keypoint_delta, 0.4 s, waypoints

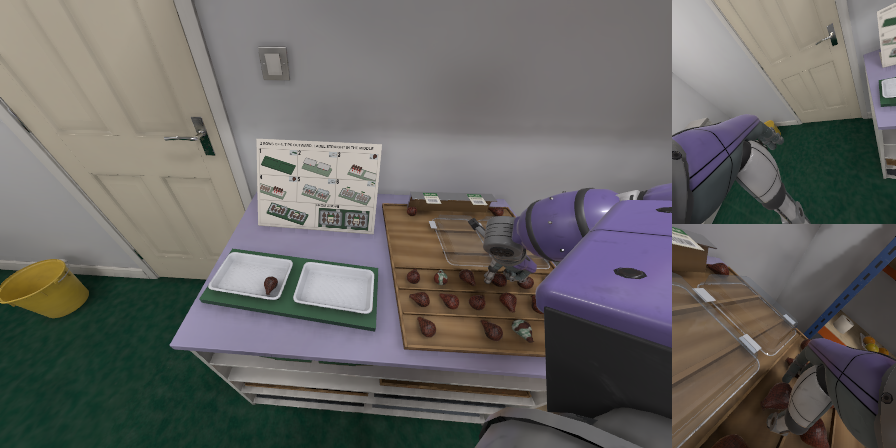R 452 543 373, 0 100 0, 98 0 17, 30, tips 15 16 125, 15 78 125, 6 44 74, -10 40 66. L -546 179 -119, 0 100 0, 57 0 -82, 96, tips 15 12 123, 21 -106 124, 4 -106 125, -13 -107 122. Base. Head -34 42. Camera 1359, 0 68 74, 100 0 0

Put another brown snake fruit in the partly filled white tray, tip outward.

R500502500509499502492499499t500506500i500495500m500500499r500500500 L500500500 E501500
